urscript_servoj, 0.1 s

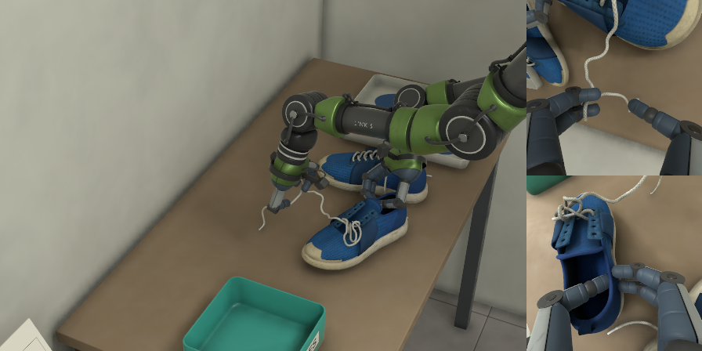R joints -11 8 57 56 -81 12, 486 20 57, 37 55 -75, 83 -56 0, 1, tips 0 -10 128, 12 6 129, -12 11 130. L joints -9 23 57 -19 -71 -85, 623 122 107, 10 -39 -91, 22 90 -37, 34, tips 0 26 129, 12 -25 130, -12 -25 130. Torso joints 822. Base. Camera 23 1438 1213, 37 -72 -59, -89 -45 -1
servoj([-0.2006, 0.1449, 1.0010, 0.9737, -1.4114, 0.2170]) # right
rq_move(254) # right
set_thumb([0.000, -0.010, 0.128]) # right
set_index([0.012, 0.006, 0.129]) # right
set_middle([-0.012, 0.011, 0.130]) # right
servoj([-0.1486, 0.3969, 1.0024, -0.3328, -1.2382, -1.4767]) # left
rq_move(187) # left
set_thumb([0.000, 0.026, 0.129]) # left
set_index([0.012, -0.025, 0.130]) # left
set_middle([-0.012, -0.025, 0.130]) # left
set_torso([0.822])
set_base([0.000, 0.000, 0.0000])

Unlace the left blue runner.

servoj([-0.1937, 0.1455, 0.9718, 0.9747, -1.3975, 0.1765]) # right
rq_move(255) # right
set_thumb([0.000, 0.008, 0.116]) # right
set_index([0.012, -0.004, 0.123]) # right
set_middle([-0.012, -0.003, 0.122]) # right
servoj([-0.0905, 0.2939, 1.1964, -0.2495, -1.3676, -1.7949]) # left
rq_move(186) # left
set_base([0.000, 0.000, 0.0004])
